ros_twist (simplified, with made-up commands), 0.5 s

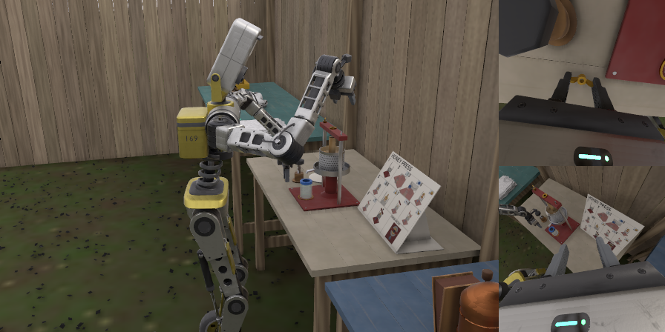R 477 -188 584, 38 65 -66, 87 -50 0, 52. L 329 483 44, 1 0 -100, 9 -100 0, 39. Base. Camera 151 -1862 946, 0 94 -33, 100 -1 -3

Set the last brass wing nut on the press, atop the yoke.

right_twist: {linear: {x: 0.000, y: 0.000, z: 0.000}, angular: {x: 0.00, y: 0.00, z: 0.00}}
right_gripper: {position: 0.052}
left_twist: {linear: {x: 0.034, y: -0.132, z: 0.195}, angular: {x: 0.00, y: 0.00, z: 0.17}}
left_gripper: {position: 0.029}
cmd_vel: {linear: {x: 0.000, y: 0.000}, angular: {z: 0.000}}
